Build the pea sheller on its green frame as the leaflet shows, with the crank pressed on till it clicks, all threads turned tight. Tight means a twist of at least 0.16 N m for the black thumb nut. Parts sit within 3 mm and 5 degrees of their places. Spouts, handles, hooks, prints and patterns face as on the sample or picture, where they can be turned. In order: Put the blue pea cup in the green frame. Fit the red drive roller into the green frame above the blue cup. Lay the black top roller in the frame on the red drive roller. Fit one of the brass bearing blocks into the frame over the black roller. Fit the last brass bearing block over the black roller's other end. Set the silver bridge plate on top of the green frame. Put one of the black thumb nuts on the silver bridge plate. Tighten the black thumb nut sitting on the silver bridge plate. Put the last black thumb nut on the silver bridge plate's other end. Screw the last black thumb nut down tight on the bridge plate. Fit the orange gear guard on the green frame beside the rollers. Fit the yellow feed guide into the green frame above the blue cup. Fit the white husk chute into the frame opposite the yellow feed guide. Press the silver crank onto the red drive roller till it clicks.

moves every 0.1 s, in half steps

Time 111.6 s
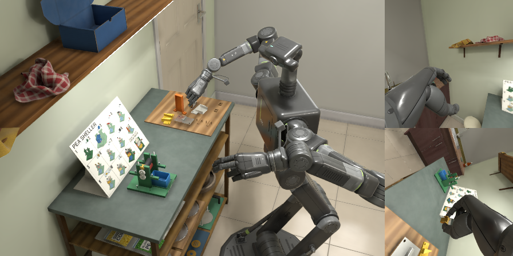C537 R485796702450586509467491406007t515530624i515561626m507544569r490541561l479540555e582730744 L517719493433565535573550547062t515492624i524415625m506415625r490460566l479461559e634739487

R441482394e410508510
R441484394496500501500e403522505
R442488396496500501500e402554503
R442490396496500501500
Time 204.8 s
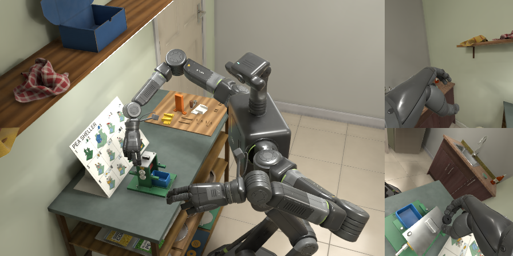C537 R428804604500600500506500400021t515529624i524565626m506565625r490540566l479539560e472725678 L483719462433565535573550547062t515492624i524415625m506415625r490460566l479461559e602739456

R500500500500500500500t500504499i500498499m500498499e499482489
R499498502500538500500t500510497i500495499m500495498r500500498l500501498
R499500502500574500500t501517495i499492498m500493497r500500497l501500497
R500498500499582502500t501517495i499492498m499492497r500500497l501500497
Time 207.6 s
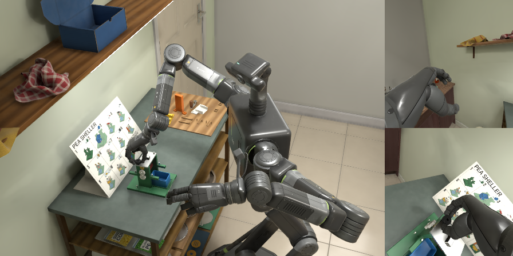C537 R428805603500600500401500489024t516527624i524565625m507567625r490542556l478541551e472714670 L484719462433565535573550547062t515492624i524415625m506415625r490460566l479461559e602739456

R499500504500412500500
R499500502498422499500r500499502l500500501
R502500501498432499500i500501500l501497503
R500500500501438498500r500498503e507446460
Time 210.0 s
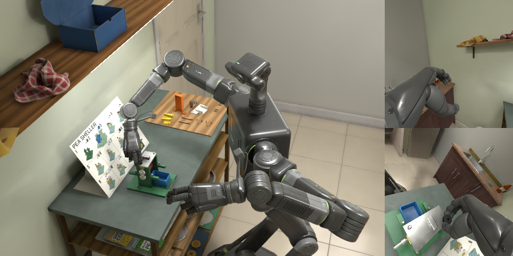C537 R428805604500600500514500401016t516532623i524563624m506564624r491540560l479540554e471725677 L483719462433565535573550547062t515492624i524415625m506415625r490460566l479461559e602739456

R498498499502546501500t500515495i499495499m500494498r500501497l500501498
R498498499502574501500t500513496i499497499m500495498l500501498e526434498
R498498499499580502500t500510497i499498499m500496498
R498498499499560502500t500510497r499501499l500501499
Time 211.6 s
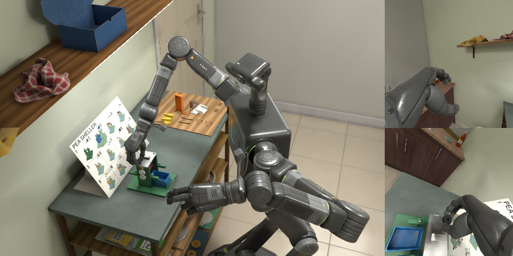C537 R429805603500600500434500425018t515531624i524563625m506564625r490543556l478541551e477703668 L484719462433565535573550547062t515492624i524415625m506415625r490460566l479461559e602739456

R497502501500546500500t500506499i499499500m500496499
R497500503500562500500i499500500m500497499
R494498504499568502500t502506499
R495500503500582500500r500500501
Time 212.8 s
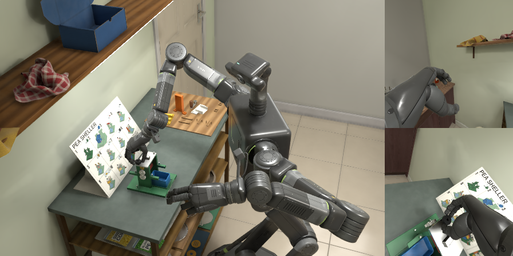C537 R428805603500600501404501474025t515527624i523567625m506568625r490543556l478541551e473713673 L484719462433565535573550547062t515492624i524415625m506415625r490460566l479461559e602739456

R499500502500422500500t499499500r500500501
R503502499500432500500i500501500r500498503l501498503
R503500499501438498500t500499500r500497503e507448460
R500498500498450499500r500498503
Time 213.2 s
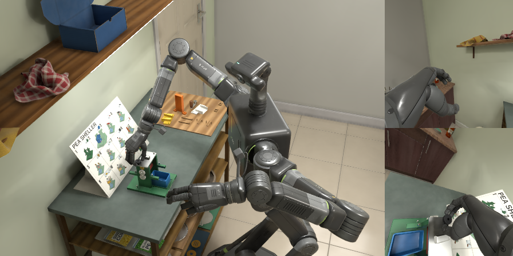C537 R429805604501600501427501431026t514527624i523567625m506568625r490541559l479540553e476708673 L484719462433565535573550547062t515492624i524415625m506415625r490460566l479461559e602739456

R494496500497464501500l500500502
R496498501499470502500r500500502l500500502
R499500504500470500500r500500502
R500500506500470500500r500500502l500500502
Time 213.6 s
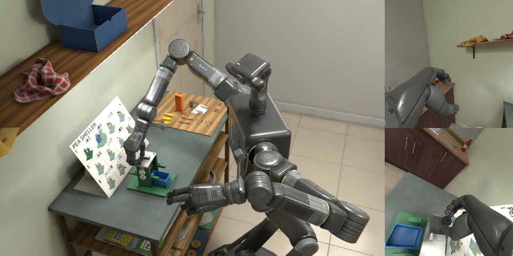C537 R428804603500600501445500417027t515526624i523567625m506568625r490540561l479539556e477713677 L484719462433565535573550547062t515492624i524415625m506415625r490460566l479461559e602739456

R499500504500472500500r500500502
R500500500500472500500r500500502l500500502
R500500500500470500500r500500502
R499500502500458500500r500500502l500500502e494544513
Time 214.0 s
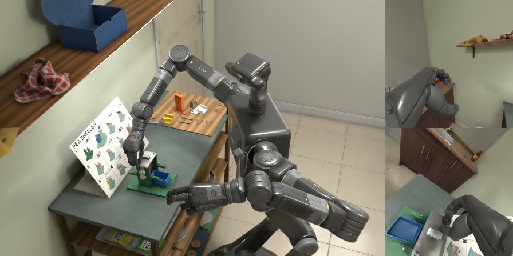C537 R428805603500600501459500409027t515526624i523567625m506568625r490540563l478539558e476723683 L484719462433565535573550547062t515492624i524415625m506415625r490460566l479461559e602739456

R499500504501442498500r500500502e484524490
R499500502498430499500t500501500i500499500m500498500e475502468
R498498499498436499500t501502500m500499500l501500501e474490459
R498498499498450499500t502514497i499494499m500493498r500500499l501500499e479488463
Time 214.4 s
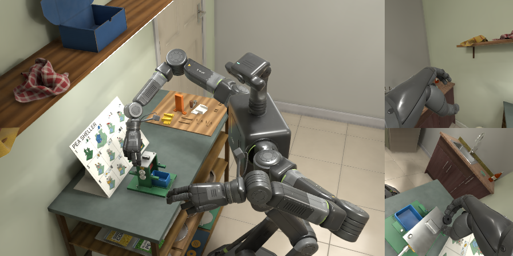C537 R428805604500600500502500400025t515527624i523567625m506566625r490540566l478539559e472725679 L483719462433565535573550547062t515492624i524415625m506415625r490460566l479461559e602739456

R498500499500484500500t503528490i499486496m500487494r500500497l501500497
R500500500499518502500t504537483i498482494m499482492
R500498500499558502500t502529487i498487495m499487494r500500497l501500497
R500498500500584500500t502527489i498489496m499487495r500500497e525422487
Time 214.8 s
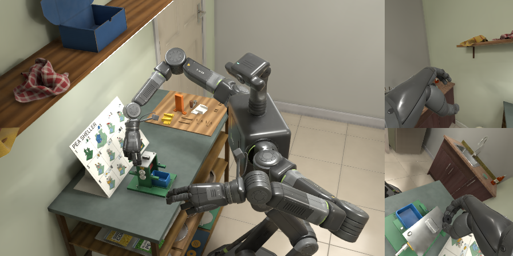C537 R428805604500600500502500400016t516532623i524562624m506563624r491540563l479539557e473722678 L483719462433565535573550547062t515492624i524415625m506415625r490460566l479461559e602739456

R498498499500574500500t502523491i499490497m500488496l500500498
R498498499500546500500t501520493i499492497m500490496r500500497l500500498
R498498499500524500500t501516495i499494498m500492497l500500498
R497498501500520500500t501512496i499496499m500494498r499501497l500501498
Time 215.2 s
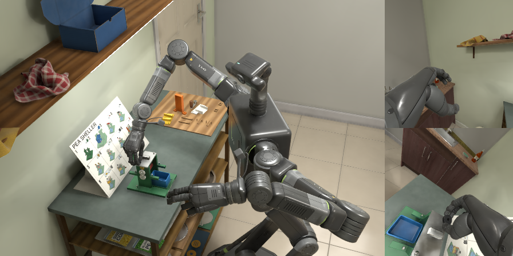C537 R428805603500600500459500409017t515531623i523562624m506564625r491540559l479539554e476710673 L484719462433565535573550547062t515492624i524415625m506415625r490460566l479461559e602739456

R497498501500518500500t502510497i499498499m500495498l500501498
R497498501499518502500t501509498i499498500
R497500501502518501500r500501499l500501499e502474475
R497500503502520501500t501512497i500496499m500494498e502482482
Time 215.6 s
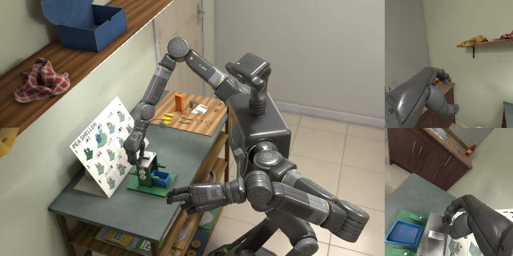C537 R428805603500600500448500414018t515530624i523563625m506564625r490541557l479541552e476704669 L484719462433565535573550547062t515492624i524415625m506415625r490460566l479461559e602739456

R497500503500520500500r500502499l500501499e503490492
R497500503500518500500i500495499m500493498e503496499
R497500501500518500500t501511497e502498501
R499500502500520500500t501510497i499496499e501498498
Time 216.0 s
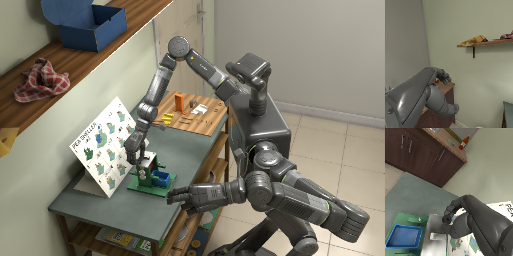C537 R428805603500600501438501421018t516531624i524563625m507564625r490542556l478542551e477703668 L484719462433565535573550547062t515492624i524415625m506415625r490460566l479461559e602739456

R500500500501524498500t501509498i499497499m499495498
R499502502501538498500t501507498i499498499
R497500501500554500500t501506499m499496499
R497500503497564501500i500499500m500496499
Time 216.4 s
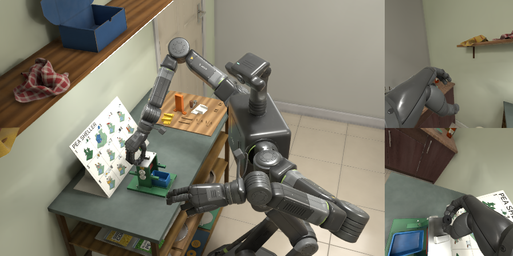C537 R428805603501600501421501439018t515530624i523563625m506564625r490543556l478542551e476709674 L483719462433565535573550547062t515492624i524415625m506415625r490460566l479461559e602739456

R497500503499574502500t501509498i500497500m500495499
R497500503499588502500
R497500503499588502500t500505499i499498499m500497499
R497500503500572500500t499500500i500500499m500500499
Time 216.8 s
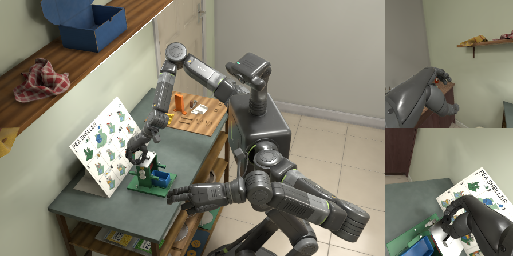C537 R428804603500600500402500481018t516531624i524563625m506564626r490543556l478542551e472714671 L484719462433565535573550547062t515492624i524415625m506415625r490460566l479461559e602739456

R497500503500538500500t500499500i500501500m500501500
R497500503500500500500t500498500i500502500m500502500
R499500504500462500500t501498500i500503500m500502500
R499500504501428498500i500502500
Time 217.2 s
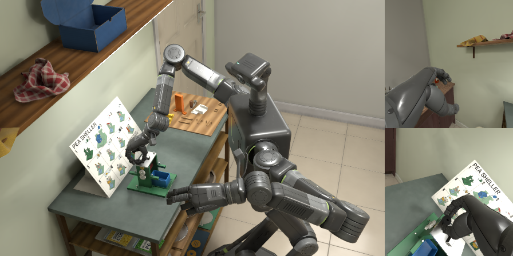C537 R428805603500600500400500495023t516527624i524565625m506566625r490543556l478542551e471714669 L484719462433565535573550547062t515492624i524415625m506415625r490460566l479461559e602739456

R499500504501412498500
R499500502500418500500t500499500m500501500r500499502l500499501
R500500500498428499500t499499500i500501500r500499504l500499504
R502500501499434497500r500499503l500499503
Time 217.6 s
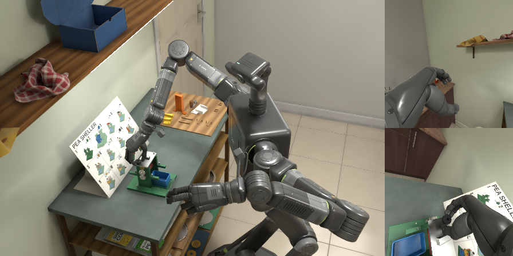C537 R428805604500600501414501449025t516527624i524567625m506567625r490542557l478541552e476711675 L484719462433565535573550547062t515492624i524415625m506415625r490460566l479461559e602739456

R500498500500444500500e506448458
R496496501499458502500r500500502l500500502e501476477
R496498499499468502500
R497500503498470499500r500500502
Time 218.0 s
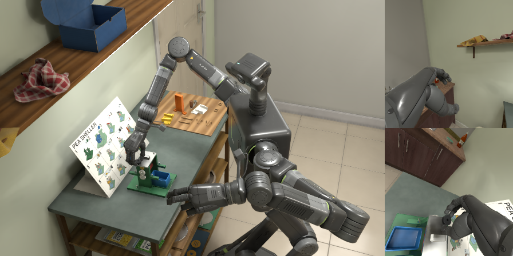C537 R428804603500600501437501423026t515526624i524567625m506568625r490541561l478540555e476707672 L484719461433565535573550547062t515492624i524415625m506415625r490460566l479461559e602739456

R501500504498470499500r500500502l500500502
R500500506500470500500r500500502
R499500502500470500500r500500502
R498500499500470500500r500500502l501500501
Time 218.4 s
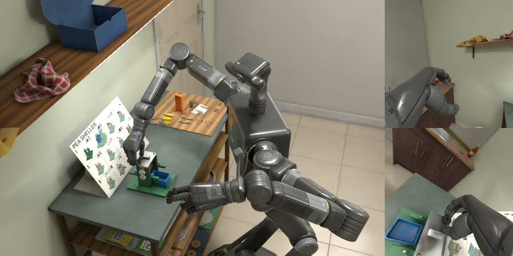C537 R428805604500600500455500411027t515526624i524567625m506568625r490541563l478540557e476720682 L484719462433565535573550547062t515492624i524415625m506415625r490460566l479461559e602739456

R500500500500466500500
R499500502500450500500r500500502l501500501e488530498
R499500504500436500500r500499501l500499501e480510478
R498498499500432500500t500504500i500497500m500496500r500499501l500499502e475492462
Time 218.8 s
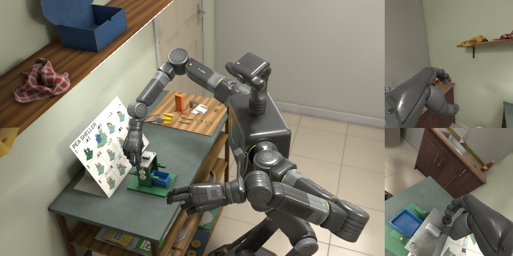C537 R428805604500600501485501401027t515526624i524567625m506568625r490541565l479540558e474726682 L484719462433565535573550547062t515492624i524415625m506415625r490460566l479461559e602739456

R500498500500440500500t501510498i499497500m500496499r500499500l500499500e475490460
R498498499498464499500t500502500i500500501m500499500r500500501l501500501e484490471
R497498501498502499500t500503499i500499500m500498499
R500500500500540500500t500512497i499495499m500494498r500500498l500500499
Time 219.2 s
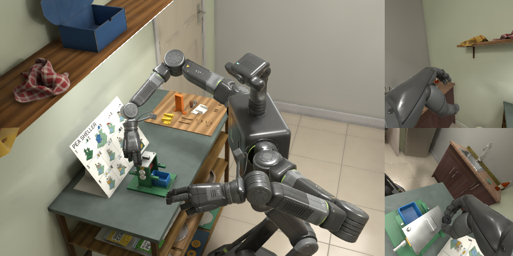C537 R428805603500600500510500400022t516529624i524566626m506565625r490540566l479539560e471724677 L483719462433565535573550547062t515492624i524415625m506415625r490460566l479461559e602739456

R502500501502574501500t501520494i499491497m499491497r500500497l500500497e524436498
R500498500499580502500t501520493i499492497
R500498500499558502500t502518494i499493498m499491497r500500497l501501497
R498498499499534502500t502515495i499494498m500492497r500500497
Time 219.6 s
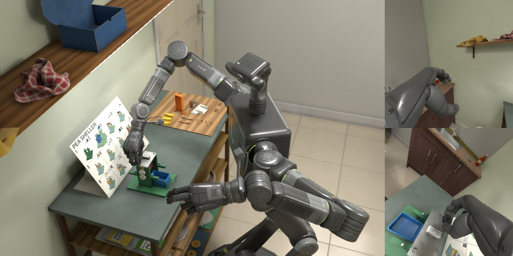C537 R428805604500600500465500406017t515531624i523563625m506564625r490540563l479540556e475712675 L484719462433565535573550547062t515492624i524415625m506415625r490460566l479461559e602739456

R498498499500520500500t502513496i499495499r500500497l501501498
R497498501500518500500t502512497i500496499m500493498r500500497l500500498
R497498501500518500500t502511497i500497499m500494498l500500498
R497498501500518500500t501510497m500495498r500501497l500500498
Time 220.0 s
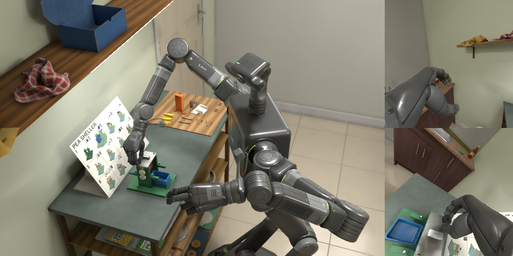C537 R428805604500600500452500412018t516531624i524563625m506564625r490540559l479540554e476706671 L484719462433565535573550547062t515492624i524415625m506415625r490460566l479461559e602739456

R499500502500518500500t501508498i499498500m500496499l500501498e503478478
R497498501500520500500t501507499e503486486
R499500502500520500500r499501499l500501499e502492494
R499500502500518500500t501506499i500499500m500497499e502496501
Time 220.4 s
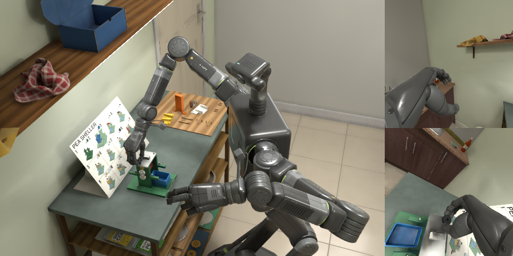C537 R428805603500600500442500419019t516530625i523564625m506564625r490541557l479541552e477703668 L484719462433565535573550547062t515492624i524415625m506415625r490460566l479461559e602739456

R499500502501518498500t500504499l500500501e502498501
R499500502501520498500t501503499i500500499m500498499r500500502l500499502
R500502500501528498500t501502499r500500503l501499503e499524527
R499500502500544500500m500498499r500499503l501499503
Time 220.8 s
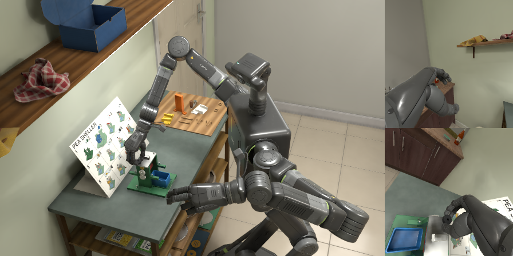C537 R428805603501600501431501427020t515530624i523564625m506565625r490542559l478541553e477704669 L484719462433565535573550547062t515492624i524415625m506415625r490460566l479461559e602739456

R497500503499560502500t502503499m500497499r500499503
R496498505499568502500t502508498i500497499m500495498r500500501
R497498503499580502500t502513497i499494499m499492498r500501499l500500499
R497498501499592502500t501512497i499495499m499493498r500500498
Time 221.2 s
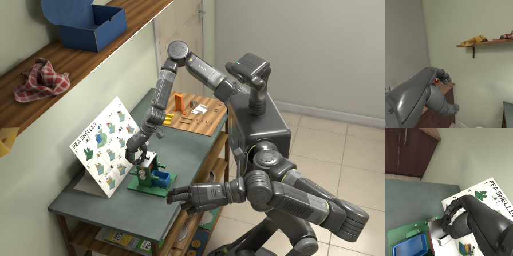C537 R428805604500600501410501457019t516530624i524564625m507564625r490541561l479540555e474714675 L484719462433565535573550547062t515492624i524415625m506415625r490460566l479461559e602739456

R497498501499584502500t500504499i500498500m500498499r500500499
R497498501500562500500t499499500i500501500m501501500r500499501l500500501
R497498503500522500500t500498500i500502500m501502500
R497500503500486500500t500498500i500503500m500502500r500500501
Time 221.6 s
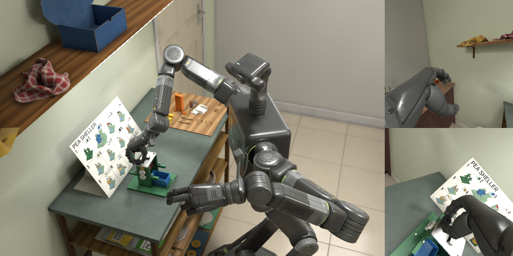C537 R428805603500600500400500505022t515528624i524564625m507565625r490540561l478540555e470714667 L483719462433565535573550547062t515492624i524415625m506415625r490460566l479461559e602739456

R499500504501446498500i500502500
R501500503501416498500i500500499
R501500504500412500500i500499500
R499500504498422499500
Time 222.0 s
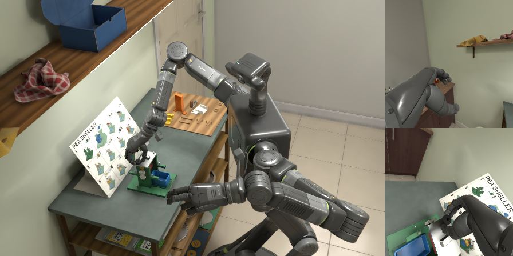C537 R428805603500600501406500467024t516527624i524566624m506567625r490541561l478540555e475714675 L484719462433565535573550547062t515492624i524415625m506415625r490460566l479461559e602739456

R500500500499432497500t500499500m500501500
R500500500499436497500
R500498500500450500500e504452457
R494496500499462504500r500500501l501500501
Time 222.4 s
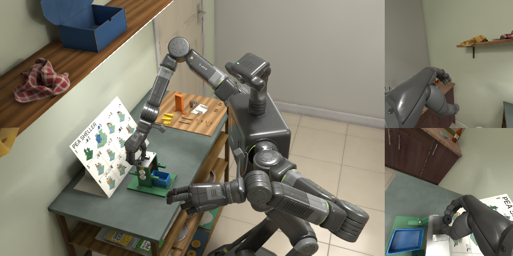C537 R428805603501600501433501426025t516527624i524566625m506568625r490541561l478540555e477705670 L484719462433565535573550547062t515492624i524415625m506415625r490460566l479461559e602739456

R497500501499470502500i500501500r500500502
R499500504498470499500l500500502
R500500506500472500500t499500500r500500502
R499500504500470500500i500501500
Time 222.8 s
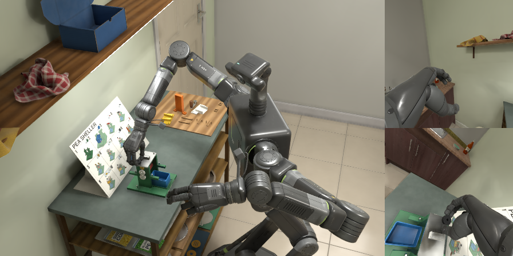C537 R428805604500600500448500414026t516526624i524567625m506568625r490541563l478540557e477716680 L484719462433565535573550547062t515492624i524415625m506415625r490460566l479461559e602739456

R500500500500470500500r500500502l500499501
R500500500500470500500l501499502
R499500502500460500500r500500502l501500501e492542510
R499500502501444498500l501500501e484524490
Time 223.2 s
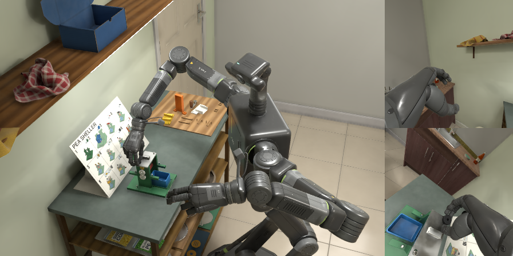C537 R428805604500600501468501405026t515526624i524567625m506568625r490541565l479539559e476725684 L484719462433565535573550547062t515492624i524415625m506415625r490460566l479461559e602739456

R499500502501432498500t500502500i500499500m500498500e476504471
R498498499498434499500t500503500i500499500m500499500e474490459
R498498499497446501500t501515497i499494499m500493498r500500498l500500499e477490463
R498498499497468501500t502527490i498487496m499487495r500500497l500500497
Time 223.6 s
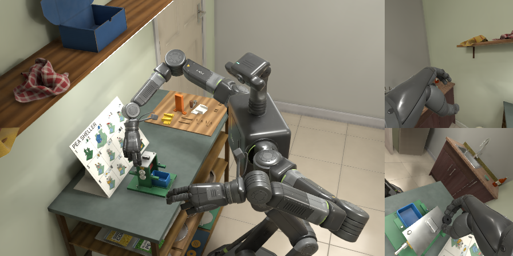C537 R428805604500600500509500400021t516529624i523565625m506565625r490541566l479539559e471725678 L483719462433565535573550547062t515492624i524415625m506415625r490460566l479461559e602739456

R500498500500486500500t503533486i498484495m499484493
R500498500t501524491i499491497m499490496r500500497l501500497
Rt500518494i499493498m500492497r500500497
Rt500515495i499495499m500494498l501501498
